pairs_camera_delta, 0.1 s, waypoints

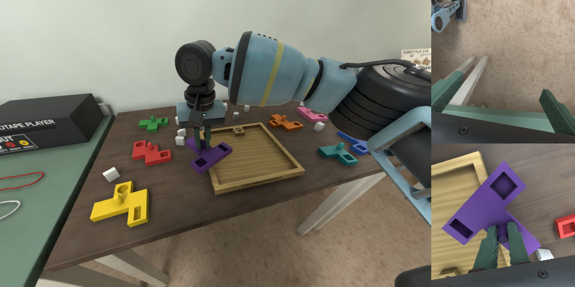R -37 0 416, -1 76 65, -98 13 -17, 15. L -499 302 40, 0 76 65, -99 10 -12, 110. Base. Head -10 40. Camera 370, 0 -76 -65

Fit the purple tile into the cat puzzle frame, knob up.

R: position x=+22 y=-10 z=+9 rotation rx=+0.0 ry=-6.8 rz=-6.3 grip=-15 | L: position x=+0 y=+0 z=+0 rotation rx=+0.2 ry=-0.5 rz=-0.3 | base forward=+0 left=+0 turn_left=+0.0
